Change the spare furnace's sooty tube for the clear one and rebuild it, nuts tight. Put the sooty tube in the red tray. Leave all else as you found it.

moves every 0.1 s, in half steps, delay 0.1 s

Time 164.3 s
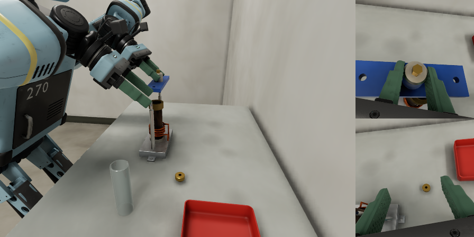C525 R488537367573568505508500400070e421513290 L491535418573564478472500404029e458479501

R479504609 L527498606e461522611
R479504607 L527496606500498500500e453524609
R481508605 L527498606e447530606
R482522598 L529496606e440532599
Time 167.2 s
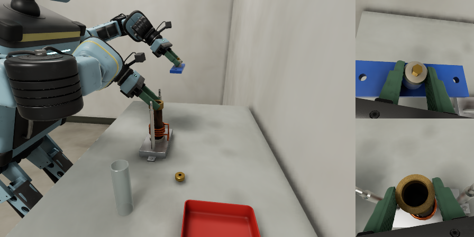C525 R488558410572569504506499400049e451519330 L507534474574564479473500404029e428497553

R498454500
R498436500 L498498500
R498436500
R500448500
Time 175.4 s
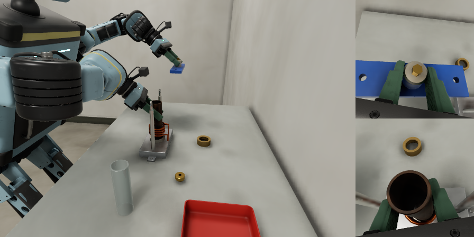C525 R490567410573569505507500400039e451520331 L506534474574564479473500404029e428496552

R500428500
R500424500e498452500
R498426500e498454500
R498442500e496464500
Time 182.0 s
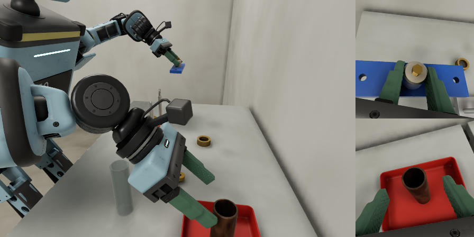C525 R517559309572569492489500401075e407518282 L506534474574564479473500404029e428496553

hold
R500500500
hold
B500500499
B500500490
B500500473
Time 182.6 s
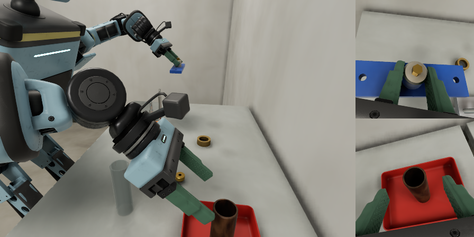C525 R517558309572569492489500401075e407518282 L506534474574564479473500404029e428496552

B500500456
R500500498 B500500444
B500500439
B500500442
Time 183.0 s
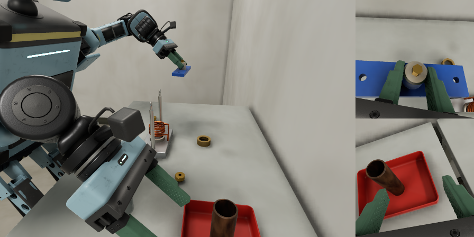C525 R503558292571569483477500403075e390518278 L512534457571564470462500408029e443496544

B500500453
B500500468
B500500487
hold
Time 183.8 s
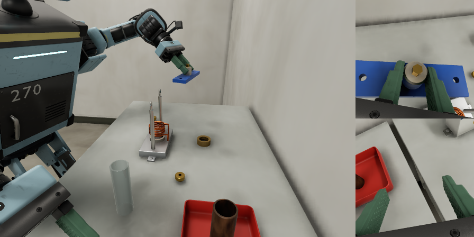C525 R481558276569569477468500405078e366518276 L515534435565564460448500415029e461497531

R481504598500452500500
R478504614500444500500
R476506615500442500500
R475506615500442500500e496496500
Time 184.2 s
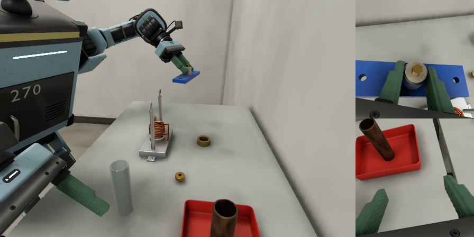C525 R477559294573569499498500400078e363518275 L515534434565564460448500415029e461496531

R473506616500442500500e504494500
R472506614500444500500
R472506608500446500500
R479504583502458499500
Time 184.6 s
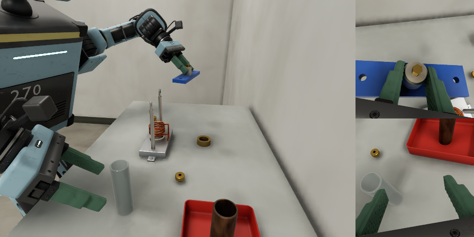C525 R471561322565569532545500411078e364518275 L515534434565564460448500415029e461497531

R485502555502472499500
R491502527500486500500
hold
R500500500
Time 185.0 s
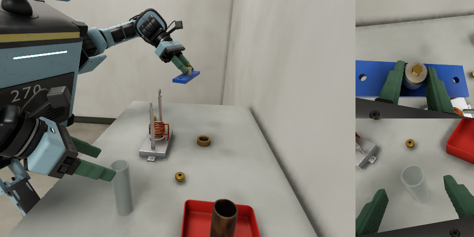C525 R468561332558568544560500420078e366519276 L515534434565564460448500415029e461497531

hold
R502502499
R507512506
R513526512
R524546518
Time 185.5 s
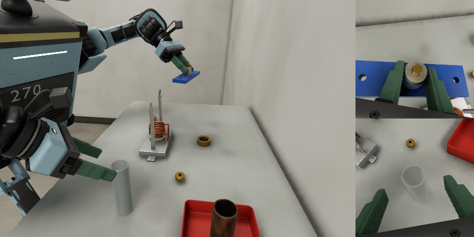C525 R469563333558569544560500420078e368520276 L515534434565564460448500415029e461497531

R530558522e542516509
R528558523
R524546518
R516532513
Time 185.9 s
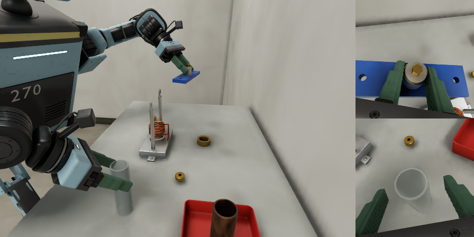C525 R474573337558569544560500420078e375523278 L515534434565564460448500415029e461496531

R509518507
R503510503
hold
hold
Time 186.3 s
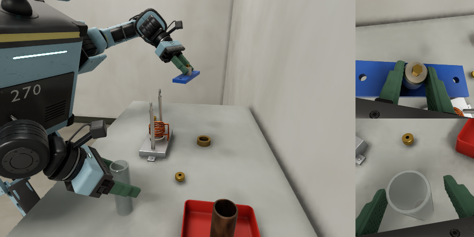C525 R477578339558569544560500420078e378525279 L515534434565564460448500415029e461497531

R500498500500500500460
R500498500500500500460
R500498500500500500460
R500500500500500500460
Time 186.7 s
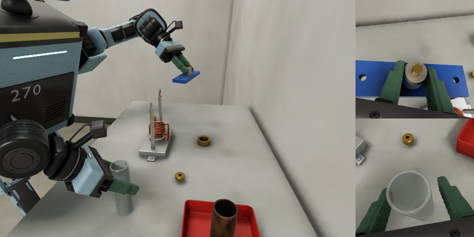C525 R477578339558569544560500420055e378525279 L515534434565564460448500415029e461497531

R500500500500500500460
hold
R500498500
R500492500
R500482500
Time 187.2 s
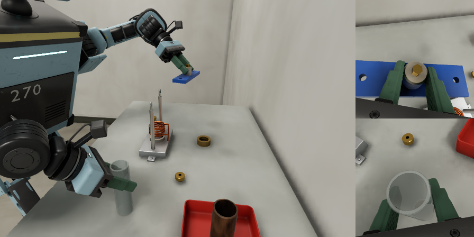C525 R477578339558569544560500420039e379525279 L515534434565564460448500415029e461497531

R500464500
R498452501
R498450501
R500458500
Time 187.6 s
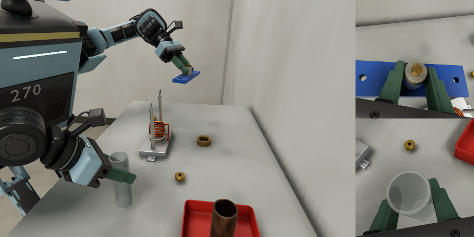C525 R477572339558569544560500420039e378523278 L515534434565564460448500415029e461497531

R500476500
hold
hold
B500500501
B500500510
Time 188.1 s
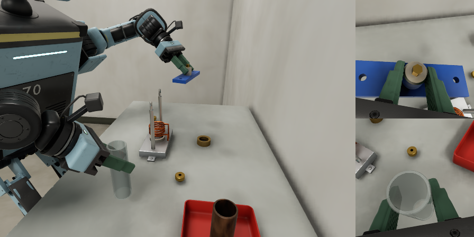C525 R477566339558569544560500420039e378521278 L515534434565564460448500415029e461497531

B499500527
B499500545
B498500556
B498500560
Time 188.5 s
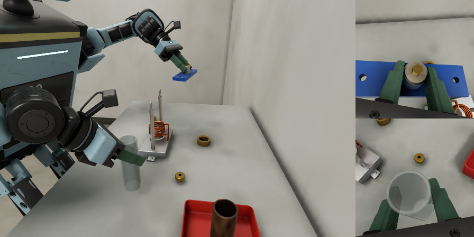C525 R483566348555569548566500425039e388521280 L514534446568564465455500411029e452497538

B498500557
B499500546
R500498498 B499500530
B500500512
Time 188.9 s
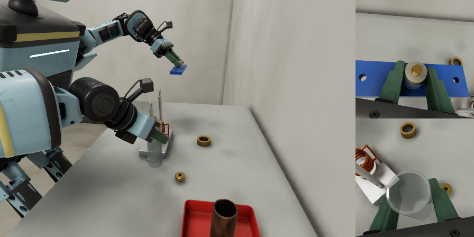C525 R493566369546569556578500437039e411521286 L507534471573564477470500405029e431497551

hold
hold
hold
hold
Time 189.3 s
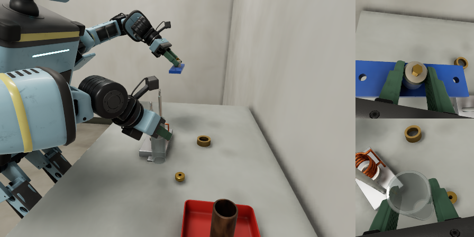C525 R494566372545569557579500439039e414521287 L506534473574564479472500404029e428497552

R500496500
R504484504500506500500
R513468509500514500500
R520446518500526500500
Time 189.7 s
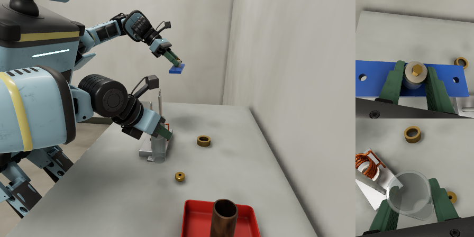C525 R494564372546569557578500437039e414521287 L506534473574564479472500404029e428497552

R527430527500536500500
R525438543498544500500
R517458560500550502500
R511474577500556500500
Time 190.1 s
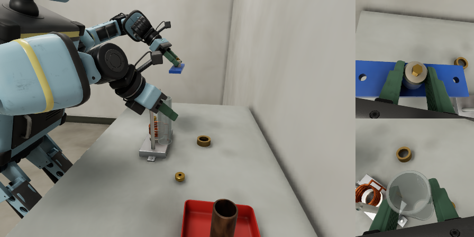C525 R499552378558569543560500420039e422515292 L506534473574564479472500404029e428496552

R504484586500556500500
R488488586502550500500
R471490582502542500500
R458494573500532500500
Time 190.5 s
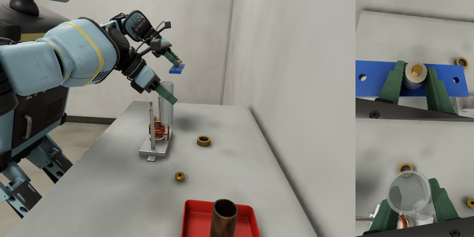C525 R500547396570569518524500403039e440512311 L506534473574564479472500404029e428497552

R453502562500520500500
R465520542500512500500
R480536520
R493536507500502500500
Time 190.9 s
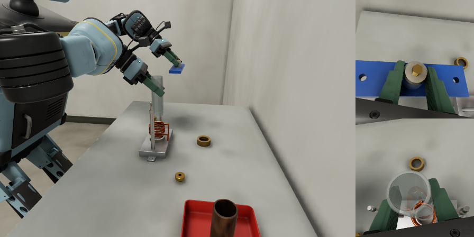C525 R491548409573568505507500400039e449511329 L506534473574564479472500404029e428496552

R498526500
R500512500
hold
hold
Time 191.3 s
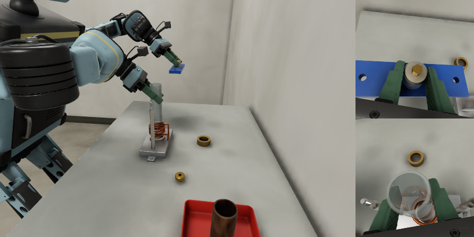C525 R490554410573568505506500400039e450515330 L506534473574564479472500404029e428497552

hold
R500510498
R500520498
R498532500e500512502
R500542500e500516502
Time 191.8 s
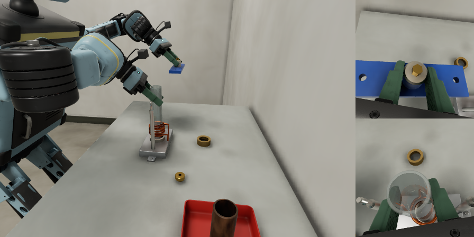C525 R490556410573568505506500400039e450516330 L506534473574564479472500404029e428497552

R500546500
R500544498
R500536500
R498528500
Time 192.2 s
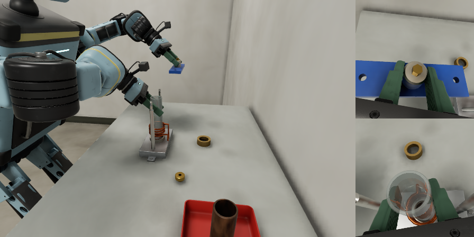C525 R490566410573568505506500400039e450521330 L506534473574564479472500404029e428496552

R498524500
R500522500
R500516500
R500510500
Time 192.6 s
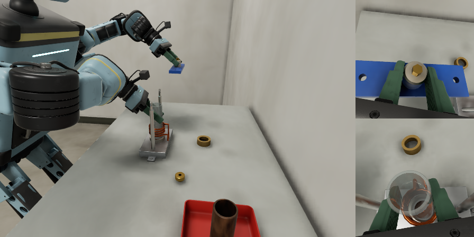C525 R490572410573568505506500400039e450525331 L506534473574564479472500404029e428496552

hold
hold
hold
hold
R500506500
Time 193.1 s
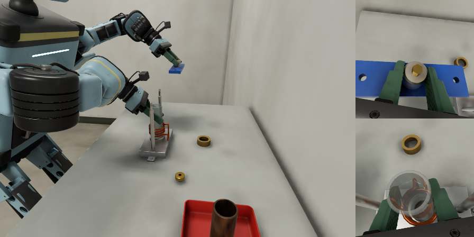C525 R490572410573568505506500400039e450525331 L506534473574564479472500404029e428496552

R500502500500500502525
hold
hold
hold
R498496498
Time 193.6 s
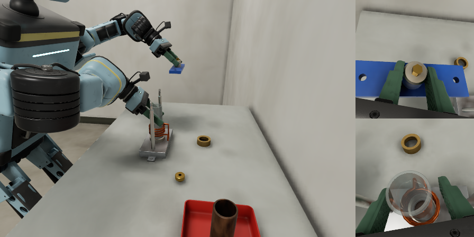C525 R490572410573569505506500400064e450525331 L506534473574564479472500404029e428496552

R492486499
R482472498
R468452498e502468500
R458434501500498500514e502456500
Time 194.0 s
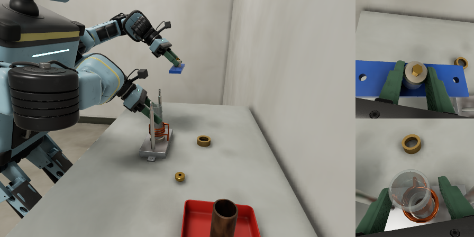C525 R488569410573569505506500400064e450524330 L506534473574564479472500404029e428496552

R467428512498488500500
R487428528498474500500
R514430551500454502500
R536434566500440502500
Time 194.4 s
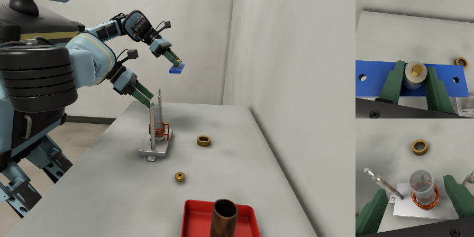C525 R482554413572569511516500401078e449515329 L506534473574564479472500404029e428497552

R554448554502442500500e490476481
R568466529502452500500
R582488495502470498500
R593510471502482498500
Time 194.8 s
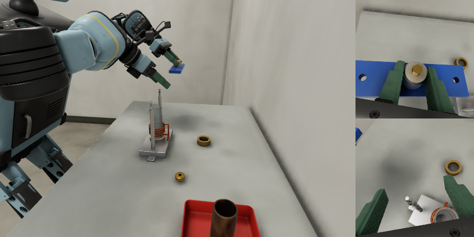C525 R493543423561569538553500415078e448509326 L506534473574564479472500404029e428496552

R600522459502488500500
R596528457502490500500
R576544463500488498500e500526496
R555566470500484498500e497534494
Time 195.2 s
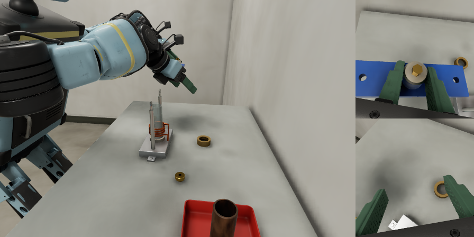C525 R513547416556569546562501422078e446515322 L506534473574564479472500404029e428496552

R535588474500480500500e495548492
R522602477500478500500e493556493
R516606482500478498500
R514598484500478498500
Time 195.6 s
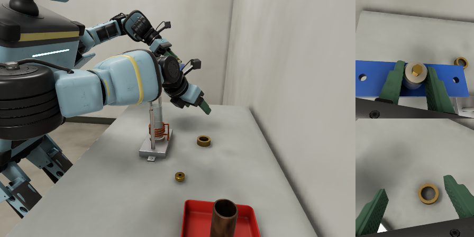C525 R522565410549569553573501432078e446524321 L506534473574564479472500404029e428497552

R509578487500482500500
R505552491500488500500
R504526496
hold
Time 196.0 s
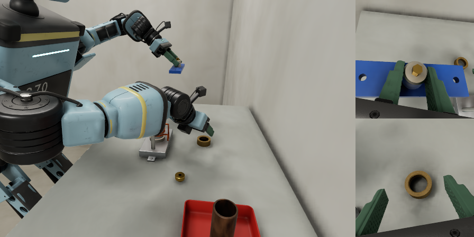C525 R524582407542569559581501442078e445535323 L506534473574564479472500404029e428497552

hold
hold
R505514508
R512530517
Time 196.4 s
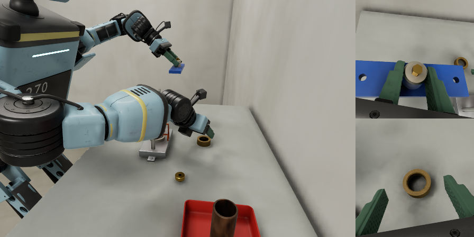C525 R525583407542569560582500442078e445535323 L506534473574564479472500404029e428497552

R517546526
R521550528
R517540522
R510522513
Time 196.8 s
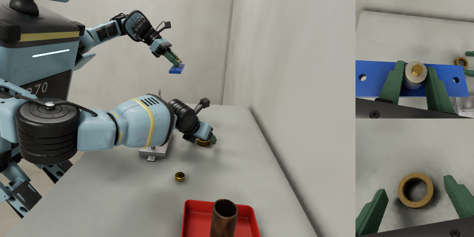C525 R528593413541569560582501442078e447541331 L506534473574564479472500404029e428497552

R503508506
hold
hold
R500502500500500500460
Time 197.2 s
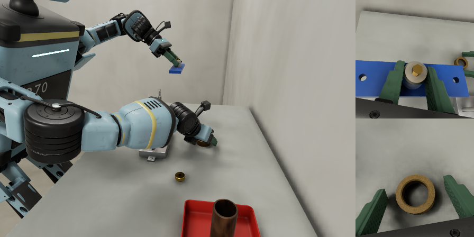C525 R529595414542569560582500442078e447542334 L506534473574564479472500404029e428497552

R500500500500500500460
R500500500500500500460
R500500500500500500460
R500500500500500500490
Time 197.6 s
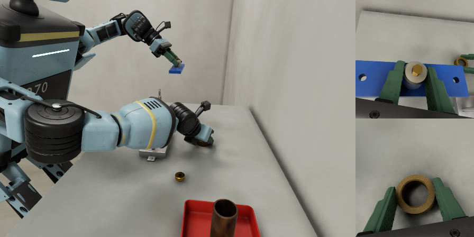C525 R529595414542569560582500442049e447542334 L506534473574564479472500404029e428497552

R500500500500500500490
R500498500500500500490
R500492500
R500482500
R500468500
R498458498
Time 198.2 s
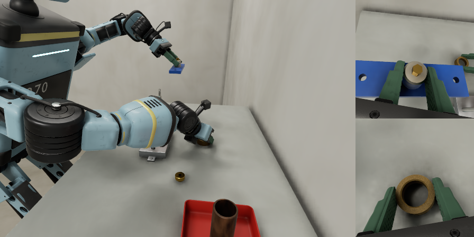C525 R529593414542569560582501442049e447540333 L506534473574564479472500404029e428497552

R498456498
R500462500
R500476502
hold
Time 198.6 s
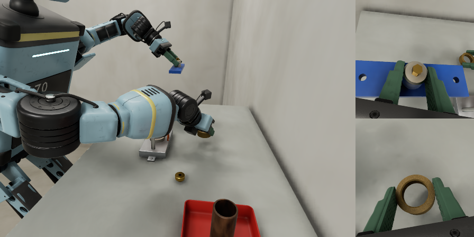C525 R529585414542569559582500442049e448537332 L506534473574564479472500404029e428497552

hold
R492484499500504500500
R482464498500510500500
R470436497500518500500
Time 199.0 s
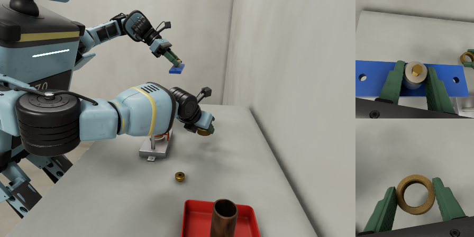C525 R529583414542569559581501441049e448536331 L506534473574564479472500404029e428497552

R459418497500526500500
R453410495500528500500e494436466
R449410496500530502500
R441418497500536502500
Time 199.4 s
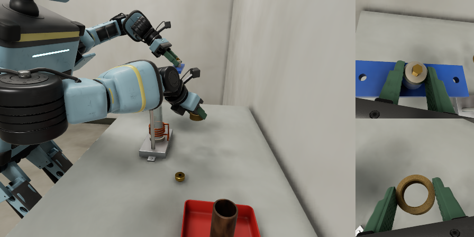C525 R521566413552568551570500428049e446524323 L506534473574564478472500404029e428497552

R431432494500544502500
R419448493500552502500
R410458490500556502500
R408466490498556500500
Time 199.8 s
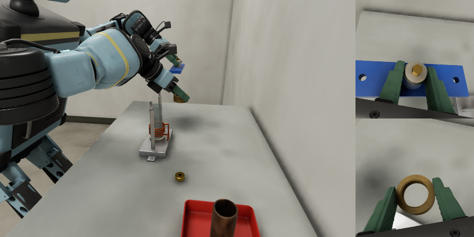C525 R506551412565569532544500410049e446515321 L506534473574564478472500404029e428497552

R418478491498552500500
R443506494500536500500e515488541
R470532497500520502500
R488536497
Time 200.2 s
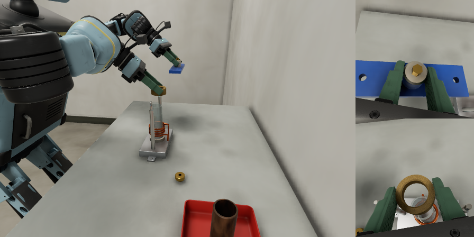C525 R489546410573568507510501400049e449511328 L506534473574564479472500404029e428497552

R496530498
R498516500
hold
hold
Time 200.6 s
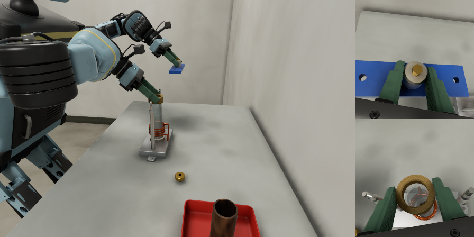C525 R488553410573569505506501400049e450514330 L506534473574564479472500404029e428497552

R500500500
R500502500
R500508500
R500516500
R500522500
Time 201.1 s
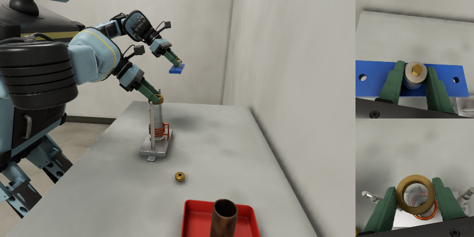C525 R488553410573569505506501400049e450515330 L506534473574564479472500404029e428496552

R500524500
R500518500
R500512500
R500508498
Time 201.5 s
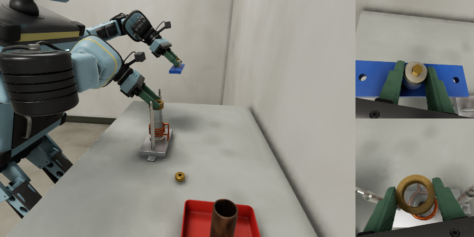C525 R488558410573569505506501400049e450517330 L506534473574564479472500404029e428496552

hold
hold
R500504500
R500502500498502502521
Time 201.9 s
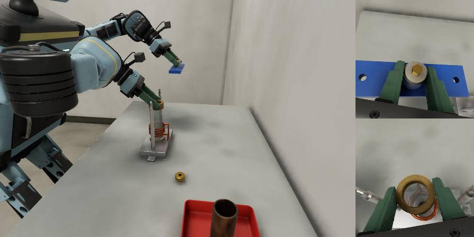C525 R488558410573568505506501400049e450518330 L506534473574564479472500404029e428496552

hold
R500500500500500500500
hold
R498498498
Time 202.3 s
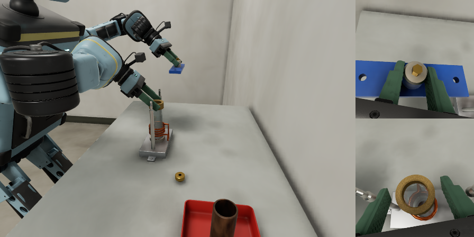C525 R488558410573569504506500400070e450518330 L506534473574564479472500404029e428497552

R492488499
R484472498
R473452497e498466498
R469440491496496502485 L498498498
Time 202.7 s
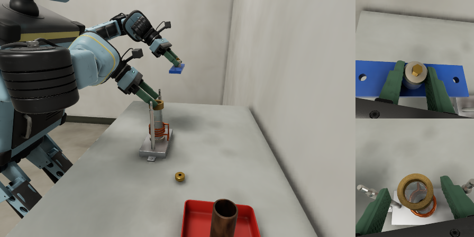C525 R486554409573569504506500400070e450516330 L506534473574564479472500404029e428496552

R489450475487488510500 L494498485
R519468456477478515500 L490500465
R547486436470468521500 L483502438
R562498425465460526500 L476502416e554466444
